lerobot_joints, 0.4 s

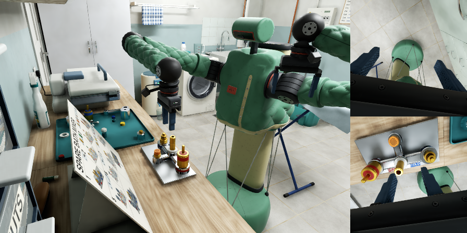R joints 112 23 -101 101 -71 84 -88, 719 52 1011, 0 0 -100, -29 -96 0, 49. L joints 131 78 -90 136 -54 110 -85, 415 362 1157, -1 0 -100, 50 -86 0, 110. Torso joints 528. Base. Camera 1226 623 1384, -63 -66 -41, -73 68 2
{"right_j1.pos": 111.8, "right_j2.pos": 23.4, "right_j3.pos": -100.9, "right_j4.pos": 101.2, "right_j5.pos": -71.1, "right_j6.pos": 84.2, "right_j7.pos": -88.0, "right_grip.pos": 44, "left_j1.pos": 130.7, "left_j2.pos": 77.6, "left_j3.pos": -89.8, "left_j4.pos": 136.1, "left_j5.pos": -53.7, "left_j6.pos": 110.2, "left_j7.pos": -84.7, "left_grip.pos": 100, "t1.pos": 528.3, "forward.pos": 0.0, "left.pos": 0.0, "turn_left.pos": 0.0}

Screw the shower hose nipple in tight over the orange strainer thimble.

{"right_j1.pos": 113.0, "right_j2.pos": 32.0, "right_j3.pos": -101.4, "right_j4.pos": 105.3, "right_j5.pos": -71.2, "right_j6.pos": 86.1, "right_j7.pos": -92.2, "right_grip.pos": 44, "left_j1.pos": 130.7, "left_j2.pos": 77.7, "left_j3.pos": -89.8, "left_j4.pos": 136.0, "left_j5.pos": -53.7, "left_j6.pos": 110.2, "left_j7.pos": -84.9, "left_grip.pos": 100, "t1.pos": 527.8, "forward.pos": 0.0, "left.pos": 0.0, "turn_left.pos": 0.0}
